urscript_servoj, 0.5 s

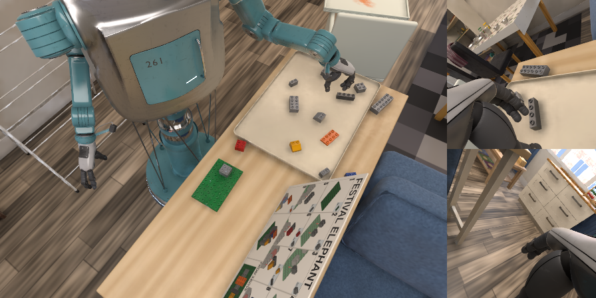R joints -56 -12 19 118 -8 -22 31, 90 -346 695, 0 0 -100, 77 -64 0, 96, tips 15 -12 123, 21 106 124, 4 106 125. L joints -13 26 26 121 0 -93 60, 308 524 851, 0 -1 -100, -29 -96 1, 45, tips 15 -17 124, 24 -77 126, 6 -76 125. Torso joints 331. Base. Camera 754 -171 1658, -46 24 -86, 50 87 -3
servoj([-0.9722, -0.2072, 0.3291, 2.0567, -0.1441, -0.3819, 0.5389]) # right
rq_move(0) # right
set_thumb([0.015, -0.012, 0.123]) # right
set_index([0.021, 0.106, 0.124]) # right
set_middle([0.004, 0.106, 0.125]) # right
servoj([-0.2230, 0.4610, 0.4495, 2.1200, 0.0073, -1.6315, 1.0399]) # left
rq_move(136) # left
set_thumb([0.015, -0.017, 0.124]) # left
set_index([0.024, -0.077, 0.126]) # left
set_middle([0.006, -0.076, 0.125]) # left
set_torso([0.331])
set_base([0.000, 0.000, 0.0000])

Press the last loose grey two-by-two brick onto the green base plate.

servoj([-0.1347, 0.6304, 0.5823, 1.7143, 0.1791, -1.3828, 0.8866]) # left
rq_move(135) # left
set_middle([0.006, -0.077, 0.125]) # left
set_base([0.000, 0.000, -0.0001])
